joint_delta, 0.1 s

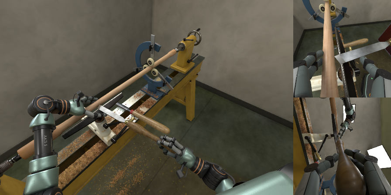R joints -41 20 115 -39 41 56, 363 -158 1114, 74 66 15, -7 -15 99, 12, tips 0 -15 143, 12 13 145, -12 15 145. L joints 28 1 87 -132 89 -151, 616 76 1136, 30 -73 -62, -94 -35 -5, 90, tips 0 54 146, 12 -53 147, -12 -53 147. Torso joints 896. Base. Head -17 46. Camera 129 -24 1659, 66 -20 -72, -29 -96 0

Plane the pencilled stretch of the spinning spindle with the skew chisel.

R502500499500500501488t500519491i500486494m500481492 L502497493498502501485t500500499i500503501m500506500 B500500500
